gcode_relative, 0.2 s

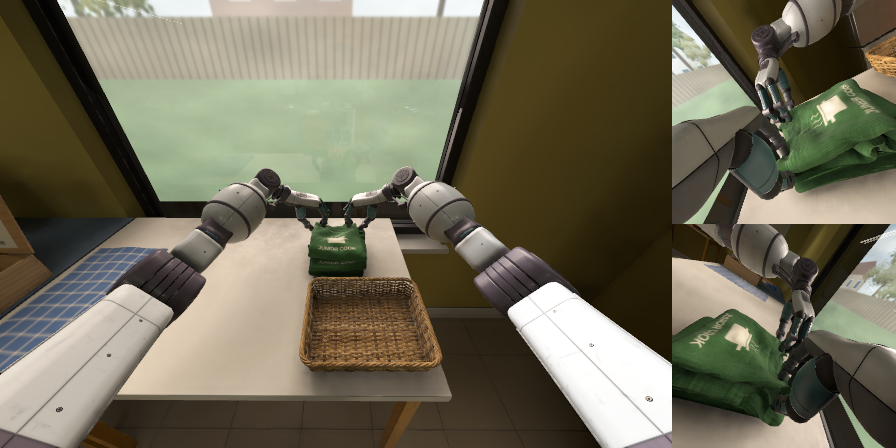R 957 -78 75, 6 24 -97, 23 94 24, 26, tips 21 35 153, 30 82 155, 5 80 154. L 964 77 67, 6 -24 -97, -25 94 -24, 27, tips 22 -35 153, 30 -83 154, 6 -82 154. Base. Head 0 35. Camera 232 0 582, 82 0 -57, 0 -100 0

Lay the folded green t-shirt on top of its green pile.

T1 G91 G1 X-0.1 Y-2.0 Z0.0 A0.0 B0.0 C0.0 S25.3
T2 G91 G1 X0.5 Y1.4 Z-0.3 A0.0 B0.0 C0.0 S25.1
T2 M100 (thumb) 0.2 -1.3 0.1
T2 M100 (index) -0.3 4.9 1.2
